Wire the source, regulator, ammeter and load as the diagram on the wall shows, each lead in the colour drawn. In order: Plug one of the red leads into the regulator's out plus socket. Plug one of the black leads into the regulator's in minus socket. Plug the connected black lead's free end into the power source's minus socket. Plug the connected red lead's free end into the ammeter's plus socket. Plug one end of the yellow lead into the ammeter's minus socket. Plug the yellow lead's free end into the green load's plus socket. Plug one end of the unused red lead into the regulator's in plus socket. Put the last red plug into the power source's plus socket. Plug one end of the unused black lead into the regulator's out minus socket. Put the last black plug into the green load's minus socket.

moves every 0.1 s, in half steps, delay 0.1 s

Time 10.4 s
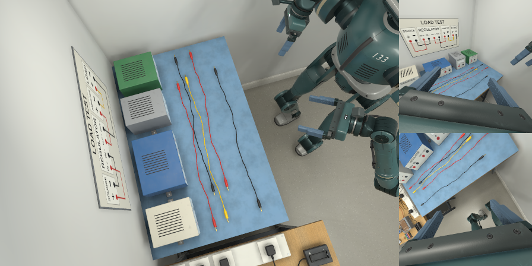C574 R561735401473594478507525597110e596661481 L570719327412531536543517589110e653763278

hold
B502501500
B507505499
B514511498
B521517496
B527521495
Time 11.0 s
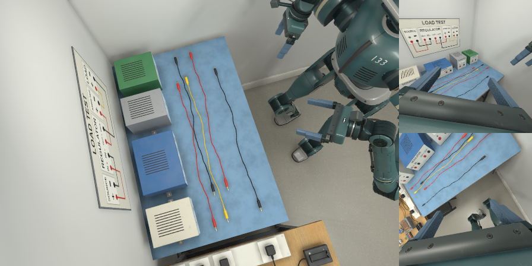C574 R558735396473594478507525597110e594661475 L567719321412531537543518589110e650763272

B532525495
B537529495
B541532494
B544533493
B545534492
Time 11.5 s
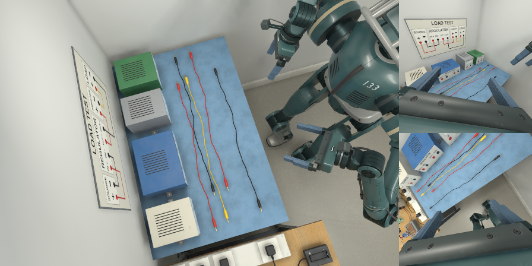C574 R548735373472594479510525596110e586661452 L555719298413531539545517588110e637763248

B546535492
B545535493
B543534494
B541532494
B538529494
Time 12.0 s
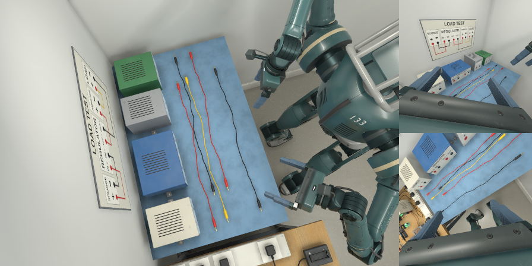C574 R535735347472594480512525596110e575661425 L540719272414531541547517586110e621763219

B533525494
B528521495
B522517496
B515512498
B509507499
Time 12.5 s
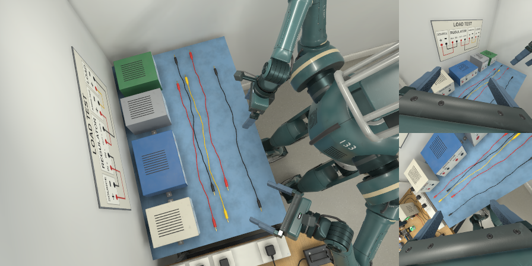C574 R527735333472594480514524596110e569661410 L531719257415531543549517586110e611763203

hold
hold
hold
hold
hold
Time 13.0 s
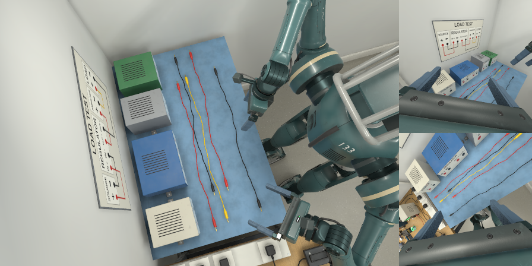C574 R527735332471594480514525596110e568661409 L531719257415531543549517585110e610763203

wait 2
R500498500 L500498500
R500486500e500486500 L500486500e500486500
R500470500e500468500 L500470500e500470500
R500456500e500458500 L500456500e497456500
R500448500e501460502 L500448500e494450499
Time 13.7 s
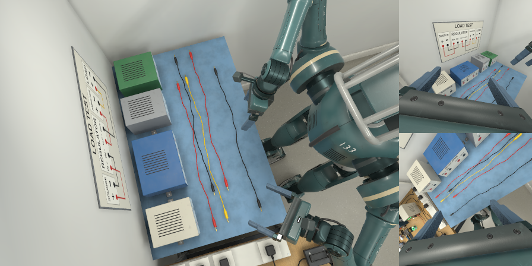C574 R527730332471594480514525596110e568655409 L531714257415531542549517585110e610757202

R500450500e502460503 L500450500e494452499
R500458500e500460500 L501458502e500458500
R500464500e499460498 L501462502e503462500
R500472500e498458497 L500472500e507468502
R500486500e498470497 L500486500e510484503
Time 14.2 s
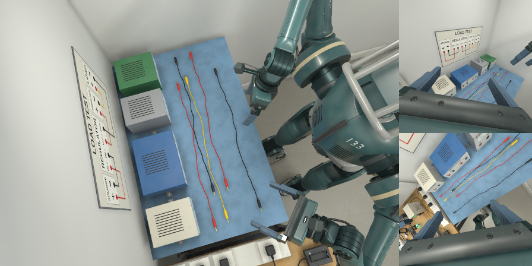C574 R527717332471594480514525596110e568644409 L531702257415531543549517585110e609745202

hold
hold
L499500498
hold
R498498501498500501460
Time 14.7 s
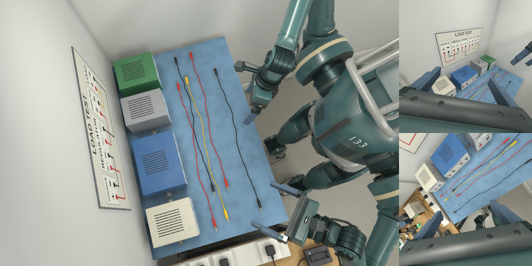C574 R527717332472594480514525596110e568643409 L531701257415531543549517585110e610745203

R482490513491502502460e484530539
R463482528480506500460e483554570
R439480545467506500500e489582596
R426484555457504500500
R435508546455496494460
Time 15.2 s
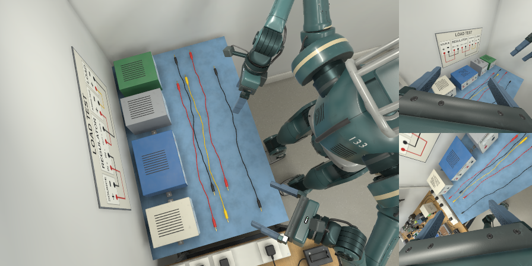C574 R515713341471586459517547587095e565662430 L531701257415531543549517585110e610745203

R449534528459486488460
R468552504460474487461
R488562481463464488500
R504562465463458490500
R512560456460458493500
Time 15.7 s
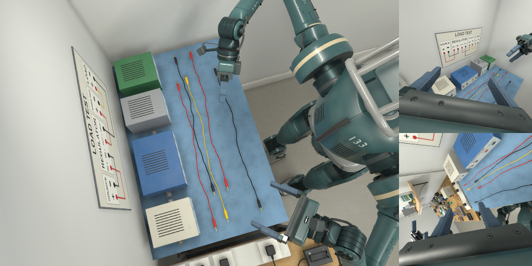C574 R508726340498565424503576565050e553696442 L531701257415531543549517585110e610745203

R514558452456462498500
R510558453452468506500
R499566456454482515500
R489582458460498523500
R484594462472510529500
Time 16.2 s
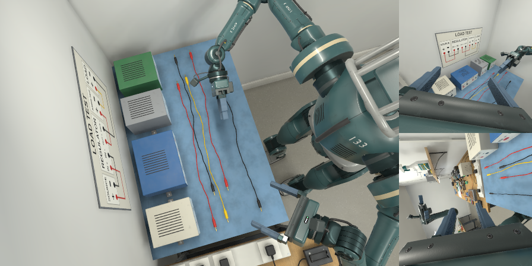C574 R509744326514529405484595526047e544711438 L531701257415531542549517585110e610745203

R486600468487516532500
R490602467500518533500
R496600461507520532500
R497592450507520532500
R496582438507522532500
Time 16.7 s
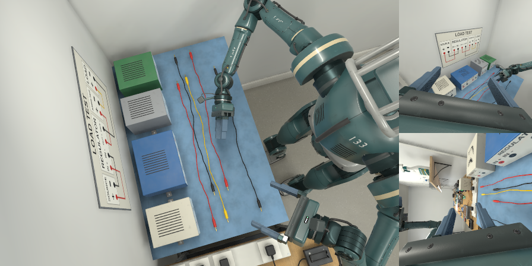C574 R506771315489525404461588527047e540730433 L531701257415531542549517585110e610745203

R492570426507524532500
R491556414504522529500
R493546408504520525500
R495538404504516522500
R500536403507510520500
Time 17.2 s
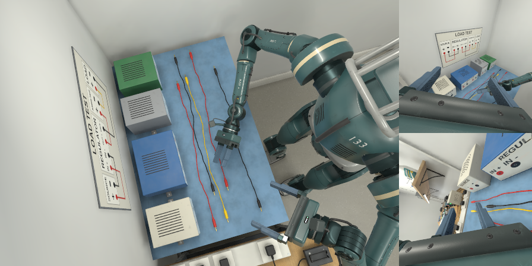C574 R504786291464523409447575540047e539758413 L531701257415531542549517585110e610745203

R506538401512504516500
R510542403518500517500
R512546406523496518500
R512552409530490520500
R510556410539486526500
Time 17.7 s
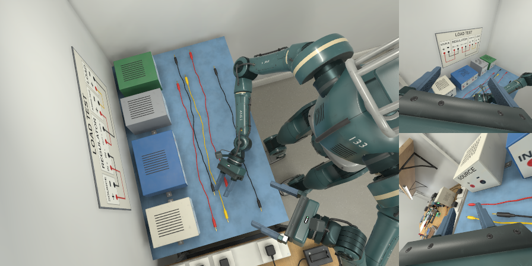C574 R507799263461533414434555551047e530764385 L531701257415531542549517586110e610745203

R498556417547484532500
R478552427556482541500
R466538445552486539500
R468522467538490531500
R479512486523492520500
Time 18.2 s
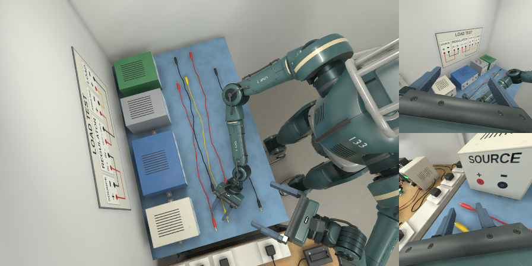C574 R502811246456554428417505555047e520753355 L531701257415531542549517586110e610745203

R489502496
R499500498503500500500
hold
hold
hold
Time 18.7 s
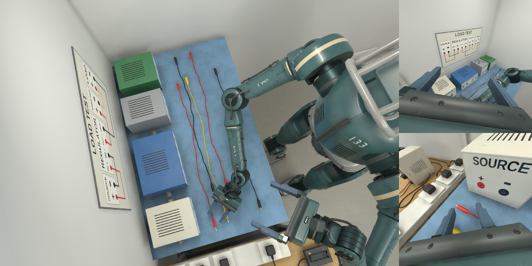C574 R500811245455555430416500554047e520751353 L531701257415531543549517585110e610745203

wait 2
R498514481500500500496
R497528462
R496536465
R494536482
R495524494
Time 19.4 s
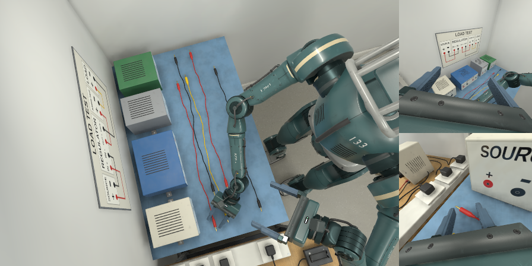C574 R499818239455555430416500554047e525754345 L531701257415531542549517585110e610745203

R499508498
R500502500
hold
R500502500500502500460
R500502500500502500460
R497502502500500500466
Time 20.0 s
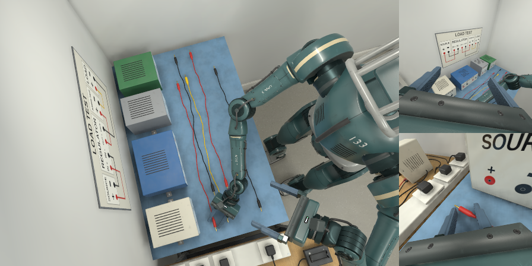C574 R499819238454555430416500555030e526755344 L531701257415531543549517585110e610745203

hold
hold
hold
hold
hold
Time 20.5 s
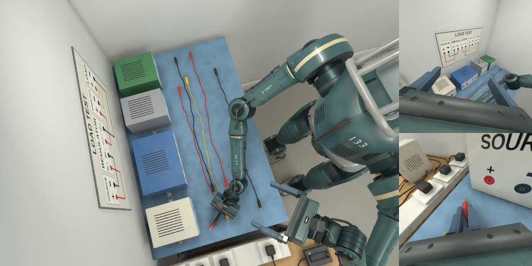C574 R499819238455555430416500554011e526755344 L531701257415531543549517585110e610745203

hold
R500480510500506500500
R504458525500512500500
R510450553500516500500
R513454580500520500500
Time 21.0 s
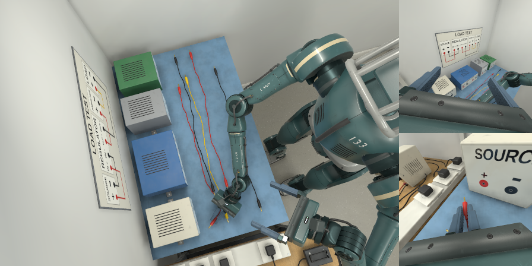C574 R500812245450555434420500560011e522753351 L531701257415531543549517585110e610745203

R505464596498522501500
R495476601498522501500
R487488602500522500500
R482498606500522500500
R479502606501522502500
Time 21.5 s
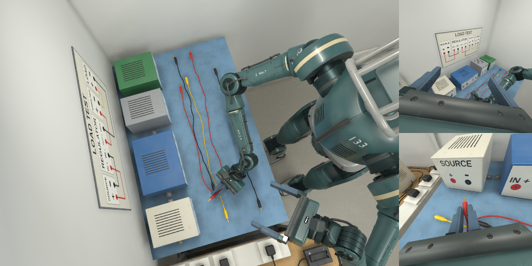C574 R498807272437555445434501575011e519753373 L531701257415531543549517585110e610745203

R479502606500522500500
R479500603500520500500
R481500604501520502500
R479500606501522502500
R477500602500522500500
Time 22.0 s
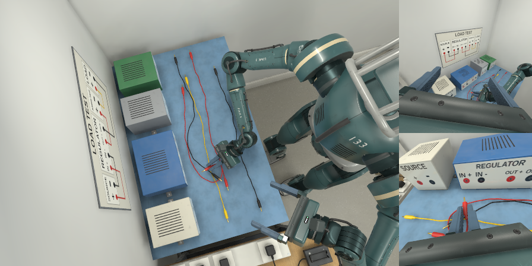C574 R493807302427555459451500587011e521751394 L531701257415531543549517585110e610745203

R468502591500522500500
R457504577500522500500
R444506552500518500500
R436510531501516502500
R438508514501514502500
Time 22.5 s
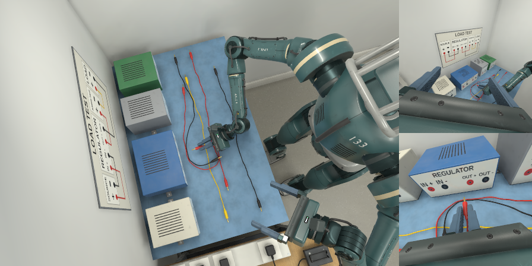C574 R480809320421555473468500595011e523747403 L531701257415531543549517585110e610745203

R451506504500510500500
R472502503500506500500
R491500502
hold
hold
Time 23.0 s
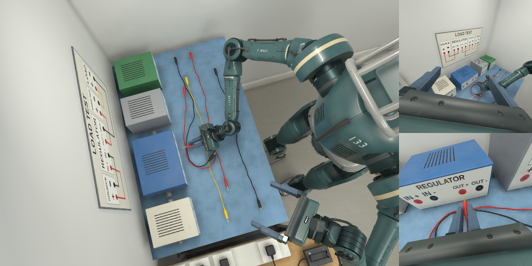C574 R473809320420555477473500596011e522747401 L531701257415531543549517585110e610745203

hold
hold
hold
hold
R486502495500496500500
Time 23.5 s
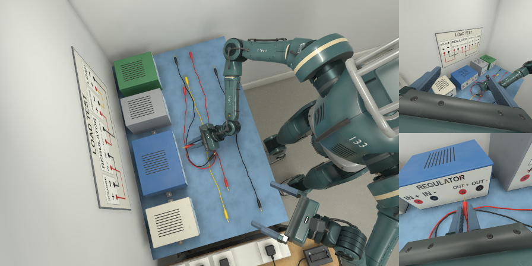C574 R473809320420555477473500596011e522747401 L531701257415531543549517585110e610745203

R473502490500494500500e490490490
R474502492
R484500495
R486500495
R484500495
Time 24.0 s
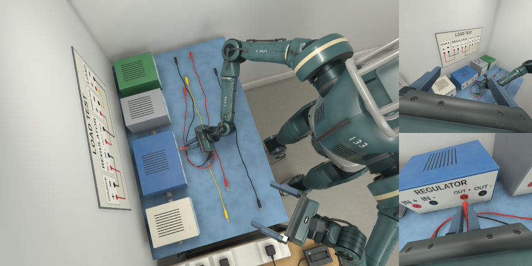C574 R467810318420555475470500596011e521746399 L531701257415531543549517585110e610745203

R489500496
hold
hold
hold
R485500496502500496500
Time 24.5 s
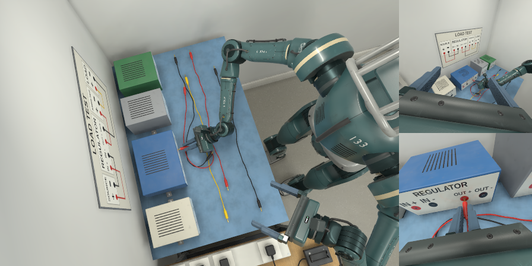C574 R466810318420555475471500596011e520746399 L531701257415531543549517585110e610745203

R475498494502500493500
R471498492
R471498492
R471496492498498501500
hold
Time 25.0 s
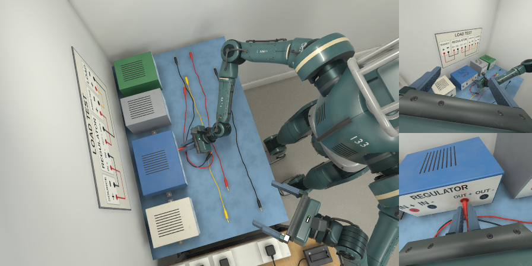C574 R465810318424560476470500595011e519745398 L531701257415530543549518585110e610745203

hold
R475496494
R484498495
R493498498
R496498498
hold
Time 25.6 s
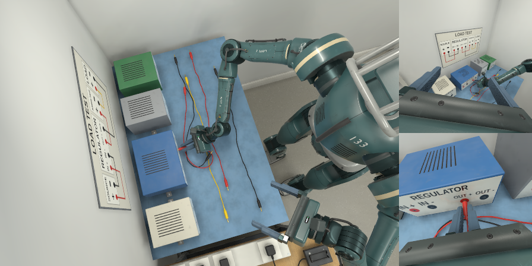C574 R464810318423560476470500595011e519745398 L531701257415531542549517585110e610745203

hold
R493498498
R492498496
R484498495500500503500
R474496492
R474496492500500500500
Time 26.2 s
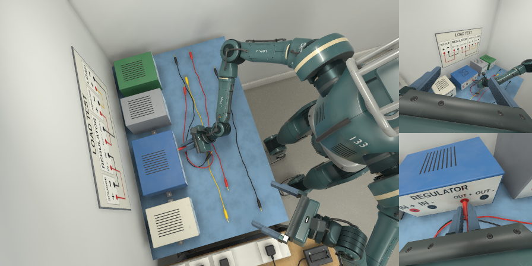C574 R464810318423560476470500595011e519745398 L531701257415530543549518585110e610745203

R472496493
R477496492500498503500
R479498496498496504500
R481498494496498508500
R481498494496502511500
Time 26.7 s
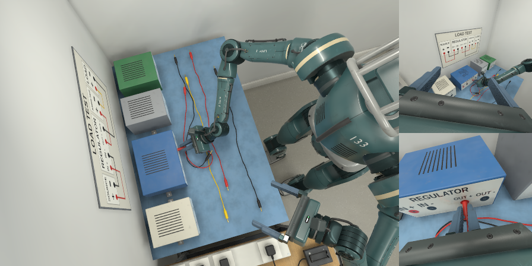C574 R464810317425561475469500595011e519744398 L531701257415530543549518585110e610745203

R480498493498504507500
R482498493500502503500
R492498496
R502498499
R503498500497498502500
